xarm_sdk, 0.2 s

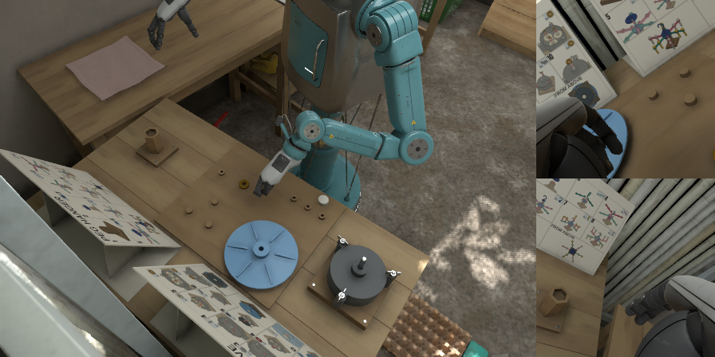R 476 -158 311, 0 0 -100, 100 0 0, 96, tips 15 -12 123, 21 106 124, 4 106 125. L 414 288 85, 10 -14 -98, -91 -42 -3, 25, tips 16 -19 106, 16 -75 107, 7 -43 74. Camera 709 821 973, -28 -51 -81, -88 48 1
right.set_servo_cartesian([475.6, -158.4, 310.7, -180.0, 0.1, 90.0])
right.set_gripper_position(850)
right.move_thumb(15.0, -12.0, 123.1)
right.move_index(21.2, 105.6, 124.3)
right.move_middle(4.0, 106.3, 125.3)
left.set_servo_cartesian([414.3, 287.7, 84.6, -178.1, -9.9, -65.7])
left.set_gripper_position(220)
left.move_thumb(16.0, -19.1, 106.4)
left.move_index(16.3, -74.7, 107.5)
left.move_middle(6.6, -43.2, 74.1)

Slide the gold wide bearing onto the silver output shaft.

right.set_servo_cartesian([475.5, -158.6, 310.7, -180.0, 0.0, 89.9])
left.set_servo_cartesian([431.0, 242.8, 62.6, -178.5, -11.3, -60.6])
left.set_gripper_position(224)
left.move_thumb(15.6, -18.1, 106.8)
left.move_index(16.1, -75.0, 106.9)
left.move_middle(6.6, -43.2, 74.2)
